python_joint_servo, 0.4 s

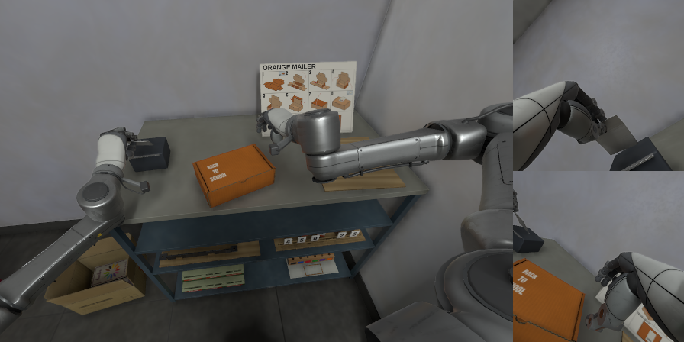R joints 58 76 -71 137 12 -67 91, 617 -227 1031, 43 4 -90, 90 8 43, 63, tips 12 11 134, 25 91 135, 7 90 135, -11 91 131. L joints 35 40 -45 94 -51 -38 100, 776 162 1006, 87 -13 -47, -46 7 -88, 0, tips 17 -44 133, 25 -56 135, 7 -59 134, -11 -54 131. Torso joints 700. Base. Head -19 44. Camera 134 -27 1403, 68 -23 -69, -32 -95 0
right.servo_j([1.012, 1.322, -1.246, 2.390, 0.207, -1.164, 1.589])
right.gripper.move(0.063)
right.move_thumb(0.012, 0.011, 0.134)
right.move_index(0.025, 0.091, 0.135)
right.move_middle(0.007, 0.090, 0.135)
right.move_ring(-0.011, 0.091, 0.131)
left.servo_j([0.613, 0.693, -0.789, 1.633, -0.893, -0.661, 1.746])
left.gripper.move(0.000)
left.move_thumb(0.017, -0.044, 0.133)
left.move_index(0.025, -0.056, 0.135)
left.move_middle(0.007, -0.059, 0.134)
left.move_ring(-0.011, -0.054, 0.131)
torso.move(0.700)
base.move(0.000, 0.000, 0.000)
head.move(-0.330, 0.759)

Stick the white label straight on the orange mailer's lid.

right.servo_j([1.091, 1.334, -1.282, 2.280, 0.414, -0.927, 1.372])
right.gripper.move(0.048)
right.move_thumb(0.014, 0.019, 0.134)
right.move_index(0.025, 0.082, 0.135)
right.move_middle(0.007, 0.082, 0.135)
right.move_ring(-0.011, 0.082, 0.131)
left.servo_j([0.645, 0.565, -0.881, 1.773, -0.820, -0.952, 1.530])
left.move_thumb(0.017, -0.049, 0.132)
left.move_index(0.024, -0.053, 0.134)
left.move_middle(0.007, -0.057, 0.134)
head.move(-0.328, 0.759)
